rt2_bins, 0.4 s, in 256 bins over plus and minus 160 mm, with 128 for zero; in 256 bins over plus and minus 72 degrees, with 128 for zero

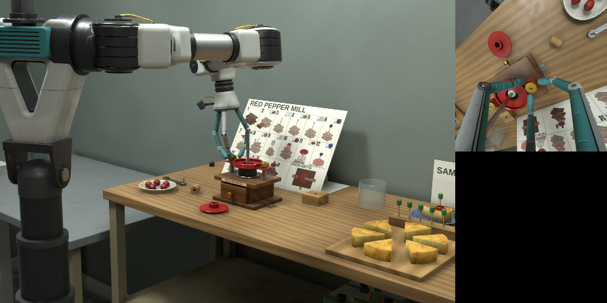R 594 -320 134, -7 -14 -99, 100 2 -8, 35, tips 0 -24 199, 21 12 200, -21 11 200. Base. Camera -1251 -803 566, 94 25 -21, 26 -96 1

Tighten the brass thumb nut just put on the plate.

0 128 128 128 137 136 205 205 128 128 128 128 128 128 128 128 128 128 128 128
